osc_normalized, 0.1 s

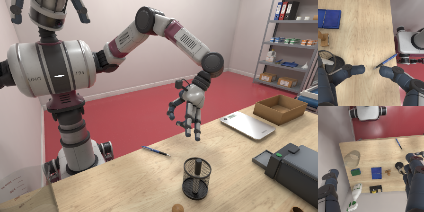R 459 16 504, 0 0 -100, 0 100 0, 126, tips 0 -75 145, 23 74 147, 0 74 147, -23 74 147. L 598 301 173, -5 -62 -79, -100 7 1, 24, tips 0 24 128, 23 -98 133, 0 -18 130, -23 -100 131. Camera 1011 -12 495, -76 47 -45, 52 85 -1

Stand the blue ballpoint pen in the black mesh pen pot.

[0.000, 0.000, 0.000, 0.000, 0.000, 0.000, -1.00, 0.000, 0.000, 0.000, 0.000, 0.000, 0.000, 0.000, 0.000, 0.000, 0.000, 0.000, 0.000, -0.111, -0.053, -0.034, 0.104, -0.034, -0.153, 0.60, 0.000, 0.000, 0.000, 0.000, 0.000, 0.000, 0.000, -0.006, 0.004, 0.000, -0.007, -0.002]
